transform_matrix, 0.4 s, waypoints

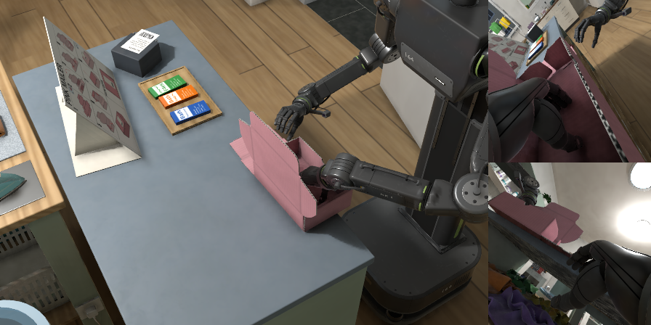R 388 -245 805, 77 46 -45, 39 22 90, 55, tips 12 6 105, 18 73 106, 4 73 105, -11 74 102, -23 75 91. L 481 31 874, 2 -1 -100, -18 98 -1, 53, tips 5 -7 103, 16 -73 105, 3 -72 105, -10 -73 102, -23 -74 92. Base. Camera 1077 807 2089, -30 -59 -75, -87 50 -5
right matrix: -0.514 0.386 0.766 0.388 0.858 0.223 0.463 -0.245 0.008 0.895 -0.446 0.805; gripper: 0.055; thumb: 0.012 0.006 0.105; index: 0.018 0.073 0.106; middle: 0.004 0.073 0.105; ring: -0.011 0.074 0.102; little: -0.023 0.075 0.091
left matrix: -0.983 -0.181 0.018 0.481 -0.182 0.983 -0.011 0.031 -0.015 -0.014 -1.000 0.874; gripper: 0.053; thumb: 0.005 -0.007 0.103; index: 0.016 -0.073 0.105; middle: 0.003 -0.072 0.105; ring: -0.010 -0.073 0.102; little: -0.023 -0.074 0.092
base: 0.000 0.000 0.000

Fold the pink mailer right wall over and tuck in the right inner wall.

right matrix: -0.507 0.385 0.771 0.395 0.862 0.218 0.458 -0.242 0.008 0.897 -0.442 0.803; thumb: 0.013 0.006 0.105
left matrix: -0.984 -0.177 0.002 0.477 -0.177 0.984 0.001 0.033 -0.003 0.000 -1.000 0.862; gripper: 0.054; thumb: 0.012 -0.006 0.104; index: 0.018 -0.072 0.106; middle: 0.003 -0.073 0.105
